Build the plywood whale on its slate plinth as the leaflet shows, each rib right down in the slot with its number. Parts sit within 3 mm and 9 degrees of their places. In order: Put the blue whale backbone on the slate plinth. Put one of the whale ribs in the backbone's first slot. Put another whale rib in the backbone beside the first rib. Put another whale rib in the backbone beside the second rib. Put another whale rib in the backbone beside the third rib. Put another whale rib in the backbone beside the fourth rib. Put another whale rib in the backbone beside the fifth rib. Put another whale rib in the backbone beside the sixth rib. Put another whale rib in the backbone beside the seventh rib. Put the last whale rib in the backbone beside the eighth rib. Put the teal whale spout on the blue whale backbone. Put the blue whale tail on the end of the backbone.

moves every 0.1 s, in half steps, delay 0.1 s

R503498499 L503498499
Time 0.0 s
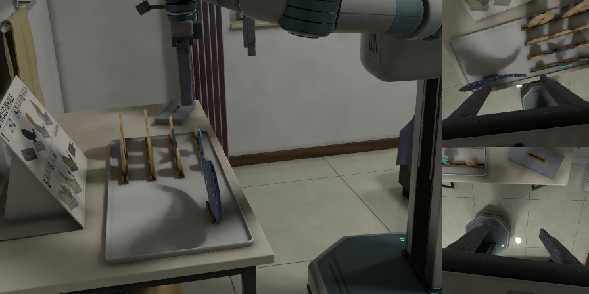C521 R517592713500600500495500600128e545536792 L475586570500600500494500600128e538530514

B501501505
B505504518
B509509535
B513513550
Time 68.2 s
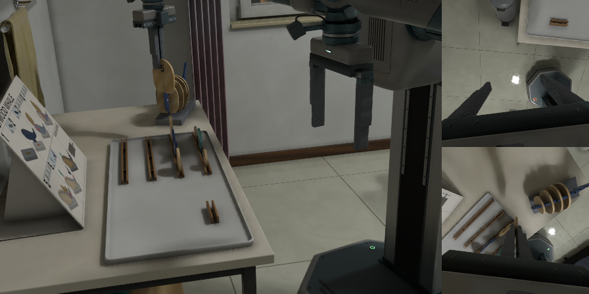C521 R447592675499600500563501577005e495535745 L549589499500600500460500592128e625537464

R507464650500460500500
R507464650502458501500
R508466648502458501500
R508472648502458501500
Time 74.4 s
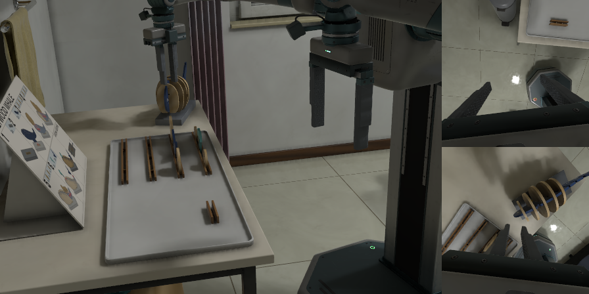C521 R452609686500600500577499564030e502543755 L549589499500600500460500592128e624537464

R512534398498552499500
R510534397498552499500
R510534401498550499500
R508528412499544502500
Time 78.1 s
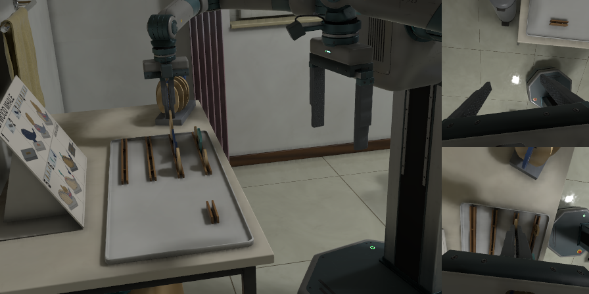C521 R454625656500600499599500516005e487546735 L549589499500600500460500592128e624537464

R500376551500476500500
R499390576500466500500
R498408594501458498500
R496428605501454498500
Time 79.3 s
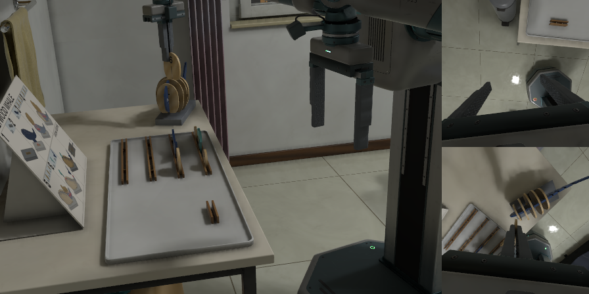C521 R452592696500600499570501572005e507539760 L549589499500600500460500592128e624537464

R496474609502450501500
R496478609502450501500
R498484610502450501500
R497496607502452501500
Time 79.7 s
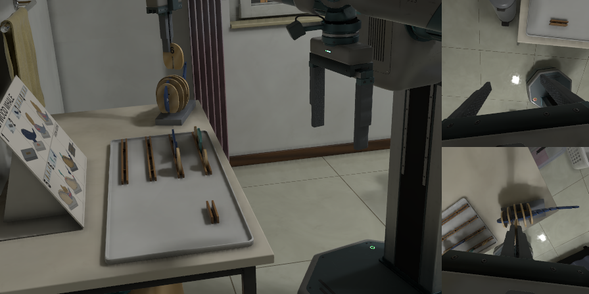C521 R450588716500600499545501589005e517541768 L549589500500600500460500592128e624537464

R497510603502454501500
R499530585502462501500
R499544560502472501500
R500540535
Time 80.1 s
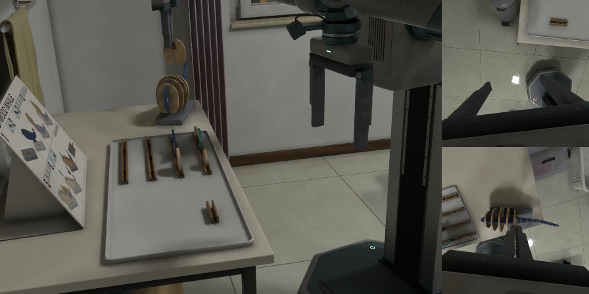C521 R450590731500600499523501597005e523544772 L549589500500600500460500592128e624537464

R500528519500492500500
R502514508500496500500
hold
hold
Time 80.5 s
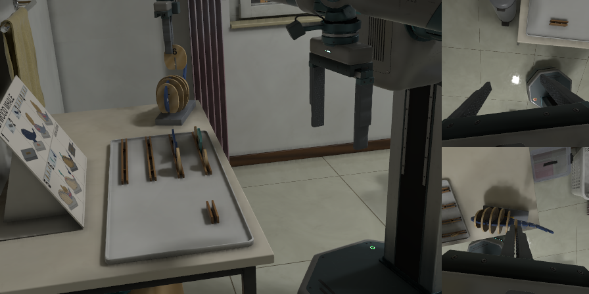C521 R450595734500600499518501598005e524545773 L549589500500600500460500592128e624537464

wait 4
R502496497
hold
hold
hold
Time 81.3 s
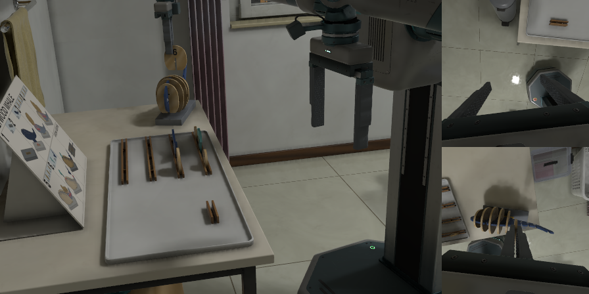C521 R450595734500600500517500598005e524545773 L549589500500600500460500592128e624537464

R503498499
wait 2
R503518499
R502536501503500499500
R503544502
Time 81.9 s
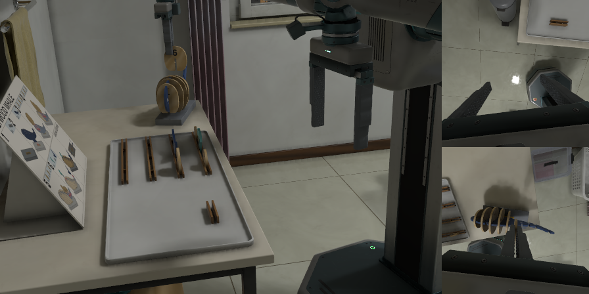C521 R450596734500600500517500599005e524545773 L549589500500600500460500592128e624537464

R503542502
R503540499
R503542499
R503548499
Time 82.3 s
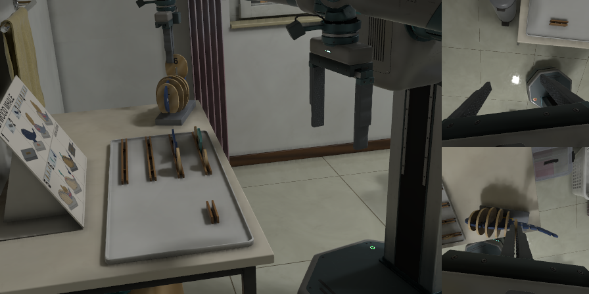C521 R450603734500600501517499599005e524546773 L549589500500600500460500592128e624537464

R502554501
R502552501
R503548499
R503550499
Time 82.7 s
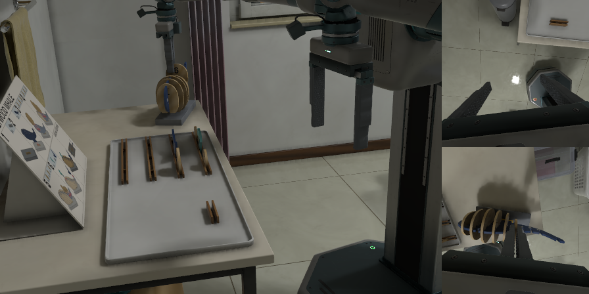C521 R450613734500600501517499599005e525547773 L549589500500600500460500592128e624537464

R503556499
R503554499
R503544499
R503528499
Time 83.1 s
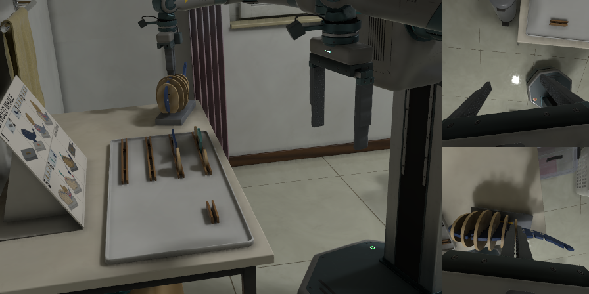C521 R450621734500600501517499599005e525548773 L549589500500600500460500592128e624537464

hold
hold
hold
R502500501
hold
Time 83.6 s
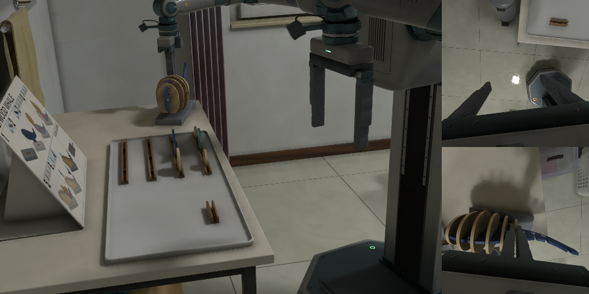C521 R450623734500600501517499599005e525548773 L549589499500600500460500592128e624537464

R502500501500502500511
hold
hold
hold
R503492499
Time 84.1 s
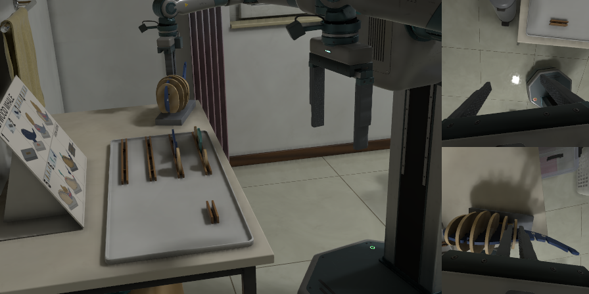C521 R450623734500600501518499598016e525548773 L549589500500600500460500592128e624537464

R503470499
R501440498500498500500
R503404495
R504382486500502500500
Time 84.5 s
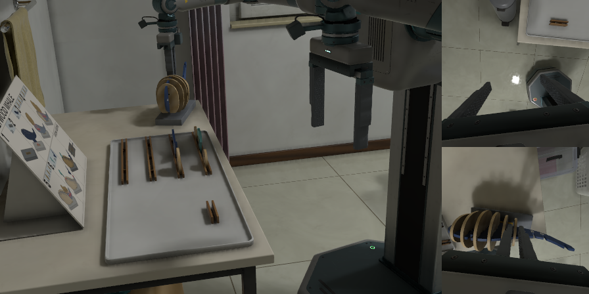C521 R450618734500600501518499598016e525548773 L549589500500600500460500592128e624537464

R507388453500512500500
R512414417500522500500
R514452385500530500500
R516486367500534500514
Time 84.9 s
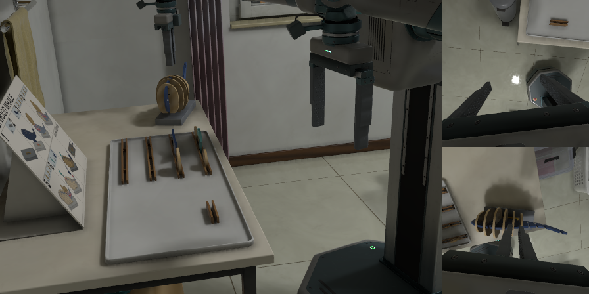C521 R451602724500600501526499596016e521546771 L549589500500600500460500592128e624537464

R516510359500538500500
R517522357498538499500e432494446
R518526355498538499500e428494441
R518526355498538499500e426494436
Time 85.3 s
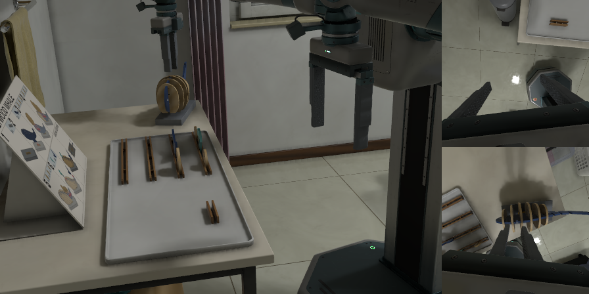C521 R453604702500600501546499589030e511545763 L549589499500600500460500592128e624537464

R518526355498540499500e423498426
R518528355498540499500e423502422
R517528357499540502500e422502412
R517528357499538502500
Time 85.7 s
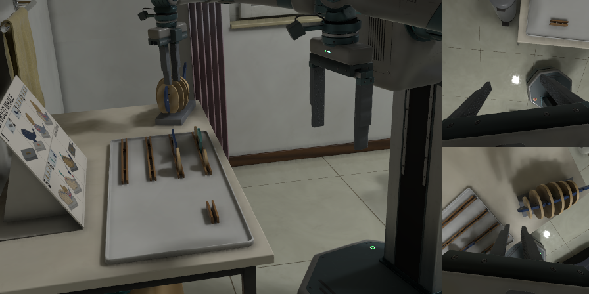C521 R455609679500600501564499577030e499545751 L549589499500600500460500592128e624537464

R517528357499538502500
R518528355497538501500
R518528355497538501500
R517528357497540501500
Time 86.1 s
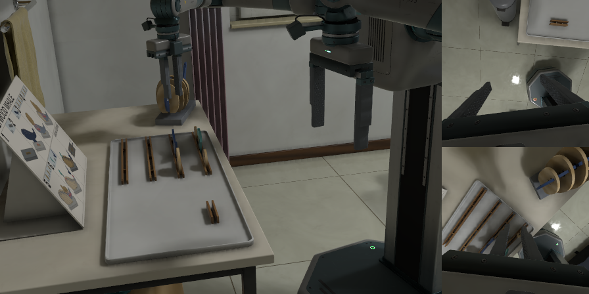C521 R457613659500600501577499564030e490546740 L549589499500600500460500592128e624537464

R517528357497540501500e440512377
R517526357498538499500e444508371
R517526357500538500500
R518528355499538502500
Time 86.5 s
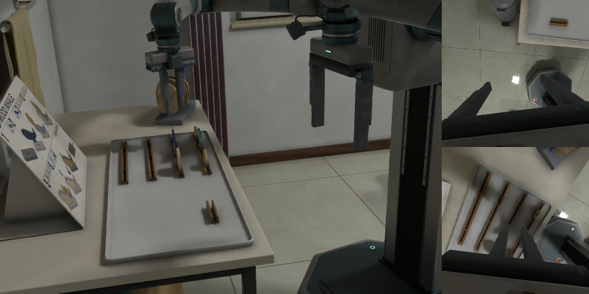C521 R460617636501600501589499546030e480547721 L549589499500600500460500592128e624537464

R518528355499538502500
R518528360499538502500
R514524378499534502500
R511518402497526501500
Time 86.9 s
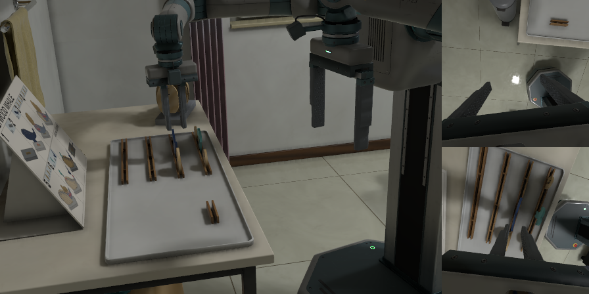C521 R462622614501600501596499527030e474550700 L549589499500600500460500592128e624537464

R509512433497518501500
R507506460
R504502481499506502500
hold
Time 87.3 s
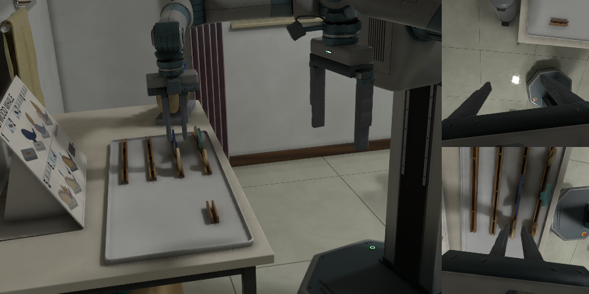C521 R463624602500600500599500517030e472552687 L549589499500600500460500592128e624537464

hold
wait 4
R500498504
hold
hold
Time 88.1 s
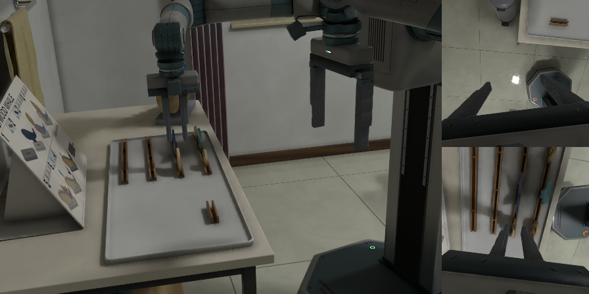C521 R464624602500600500599500516030e472552686 L549589499500600500460500592128e625537464

hold
hold
R499524502
R497548501
R499562502
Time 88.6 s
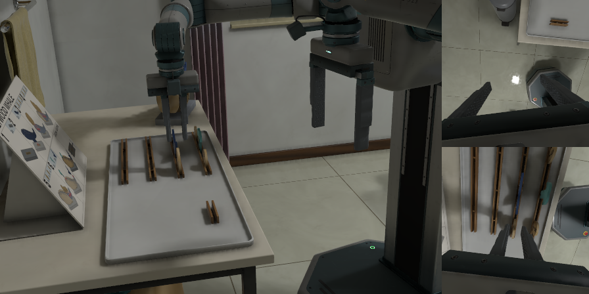C521 R463625602500600500599500516030e472552687 L549589499500600500460500592128e625537464

R499558502
R501542503
R502526501
hold
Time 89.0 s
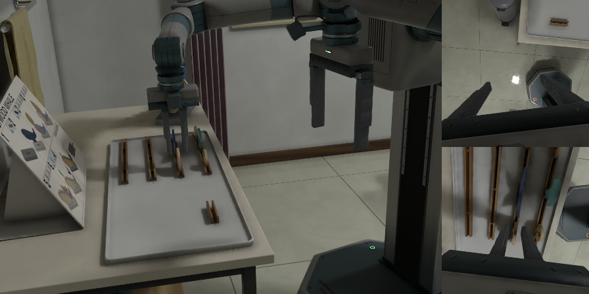C521 R463634602500600501599500516030e473557686 L549589499500600500460500592128e625537464

hold
hold
R501500503498500499470
hold
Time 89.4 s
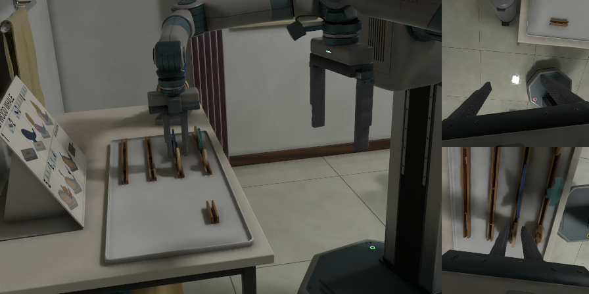C521 R463636602500600500599500516030e473558686 L549589499500600500460500592128e625537464

hold
hold
R501494503
R501474503e498480499
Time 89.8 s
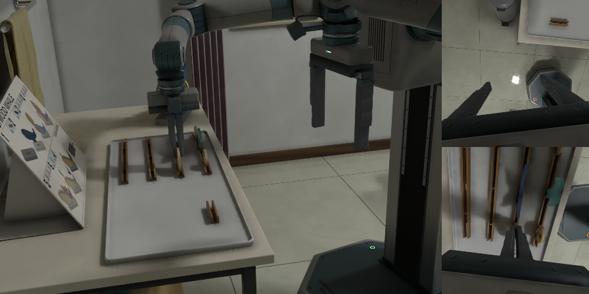C521 R463636602500600500599500516005e473559686 L549589499500600500460500592128e625537464

R500446504
R500412516500496500500
R499392534500492500500
R496390565500484500500
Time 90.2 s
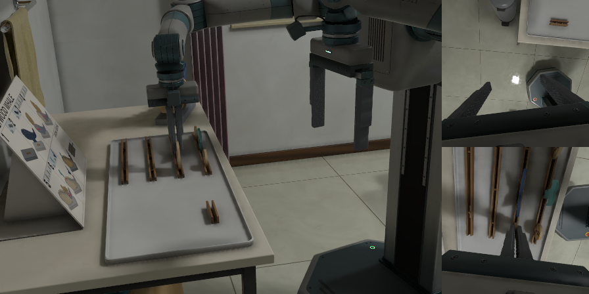C521 R463630603500600500599500517005e473554687 L549589499500600500460500592128e625537464

R493402594500478500500
R493424619500472500500
R489442633501468498500
R491458641503464499500
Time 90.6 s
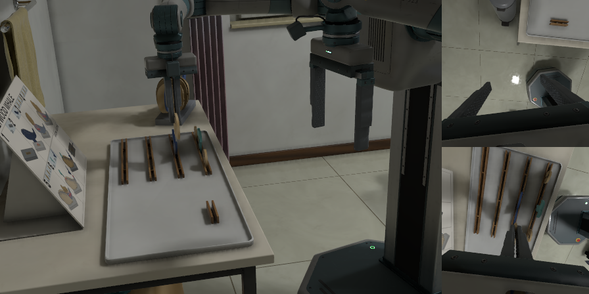C521 R462614614500600499596501527005e474546700 L549589499500600500460500592128e625537464

R489466644503464499500
R491470646501464498500e544488621
R491470646501464498500e552488624
R489470644500464500500e556490617
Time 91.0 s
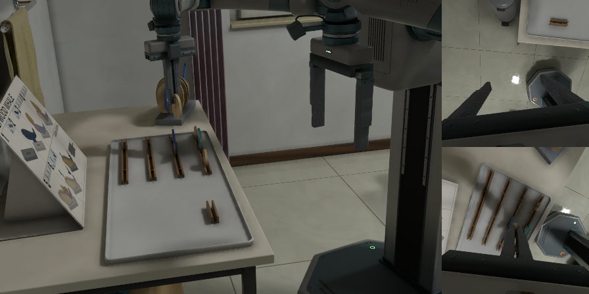C521 R460608636500600500589500545005e479544720 L549589499500600500460500592128e625537464

R489472644500464500500e561496613
R489472644500464500500e566496609
R491472646502464501500
R491470646502464501500
